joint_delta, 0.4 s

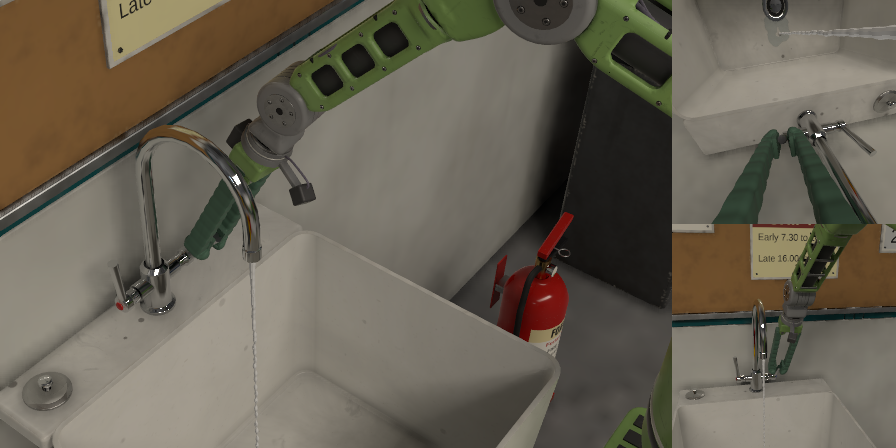R joints 80 61 74 5 19 8, 227 -807 963, 11 -42 -90, 99 0 12, 14. Torso joints 142. Camera 1077 23 2008, -62 -44 -65, -60 80 3

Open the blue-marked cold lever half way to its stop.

R500497504500501500531
